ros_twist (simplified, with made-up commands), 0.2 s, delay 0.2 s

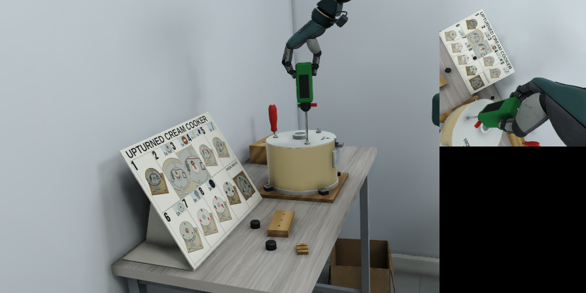R 291 -381 361, -17 -17 -97, 75 -66 -2, 35, tips 18 20 125, 24 71 125, 6 70 125. Base. Camera 1092 635 499, -44 -86 -25, -87 48 -10

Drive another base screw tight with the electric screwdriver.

twist: {linear: {x: 0.000, y: 0.000, z: 0.000}, angular: {x: 0.00, y: 0.00, z: 0.00}}
gripper: {position: 0.020}
thumb: {thumb_x: 0.000, thumb_y: 0.000, thumb_z: 0.000}
index: {index_x: 0.000, index_y: 0.000, index_z: 0.000}
middle: {middle_x: 0.000, middle_y: 0.000, middle_z: 0.000}
cmd_vel: {linear: {x: 0.000, y: 0.000}, angular: {z: 0.00}}
